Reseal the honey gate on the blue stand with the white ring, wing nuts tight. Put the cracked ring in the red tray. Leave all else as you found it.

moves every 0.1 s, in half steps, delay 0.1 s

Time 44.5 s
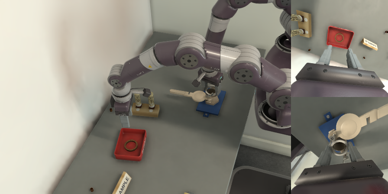C546 R546786530511599513420500559054e564663525 L458761473500600501486501401048e519671460

R506504506
R509500509
R507500510498500502500
R509502507494500504500
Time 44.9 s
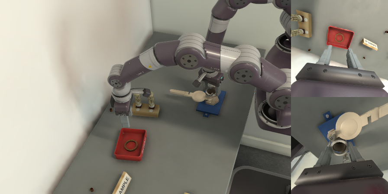C546 R547787530509599513420500559054e564664526 L458761473500600501486501401048e519671460

R508502505492500507500
R508504505490500507500
R508506505490500507500
R506508506492500507500
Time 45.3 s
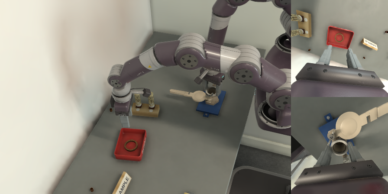C546 R547788530503600504419500559054e564663529 L458761473500600501486501401048e519671460

R506512504494500504500
R504516502496502502500
R502520502
R502522500
